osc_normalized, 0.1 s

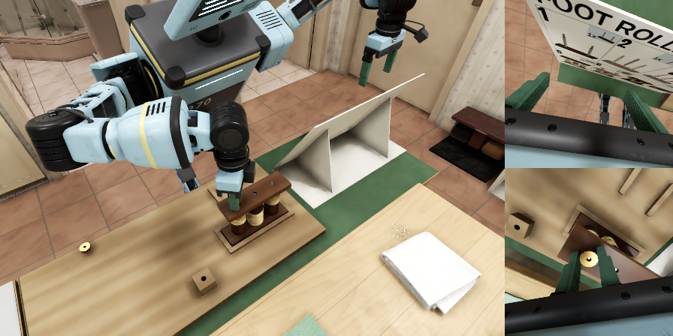R 523 -210 157, -1 1 -100, -67 75 1, 25. L 483 343 252, 0 0 -100, 0 -100 0, 110. Base. Camera 900 -457 702, -56 44 -71, 64 77 -2

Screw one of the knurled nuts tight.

[-0.004, 0.004, 0.000, -0.008, -0.008, -0.005, 0.20, 0.000, 0.000, 0.000, 0.000, 0.000, 0.000, -1.00, 0.000, 0.000, 0.000]
